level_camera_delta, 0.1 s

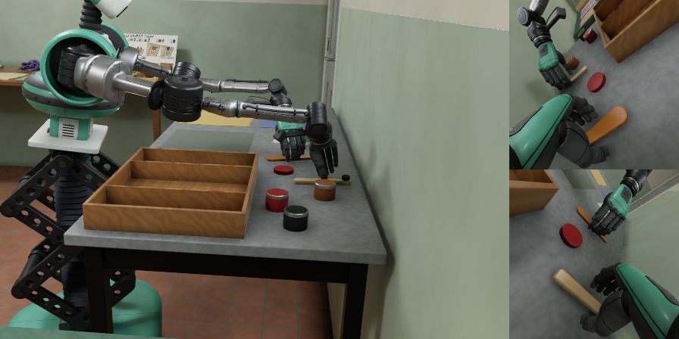R 204 460 1343, 29 96 3, 1 -3 100, 47, tips 15 15 124, 21 78 125, 4 78 125, -12 79 122, -28 81 109. L 118 469 1569, 15 99 -1, -19 4 98, 50, tips 15 -14 124, 21 -79 125, 4 -80 125, -12 -80 122, -27 -82 109. Base. Camera 1325, 1 32 95, 100 -3 0

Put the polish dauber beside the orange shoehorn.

R500503500500501500492t500505500i500495500m500495500r500495500l500494500 L500501500499500499492t500495500i500505500m500504500r500505500l500504500 B500500500
